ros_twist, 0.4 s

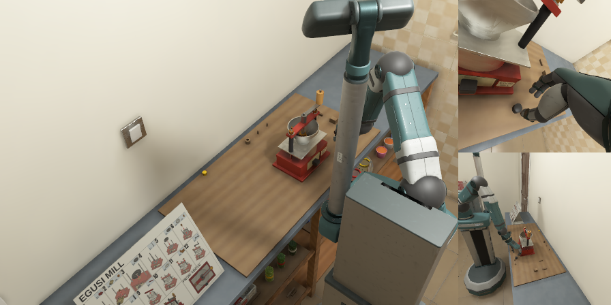R 390 417 88, 0 0 -100, 64 77 0, 38, tips 15 20 124, 24 73 125, 7 73 125. Base. Camera -793 -190 1378, 48 51 -71, 67 -74 -8

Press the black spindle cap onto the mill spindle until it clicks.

twist: {linear: {x: 0.001, y: -0.001, z: -0.095}, angular: {x: 0.00, y: 0.00, z: 0.00}}
gripper: {position: 0.038}
thumb: {thumb_x: 0.000, thumb_y: 0.000, thumb_z: 0.000}
index: {index_x: 0.000, index_y: 0.000, index_z: 0.000}
middle: {middle_x: 0.000, middle_y: 0.000, middle_z: 0.000}
cmd_vel: {linear: {x: 0.000, y: 0.000}, angular: {z: 0.000}}
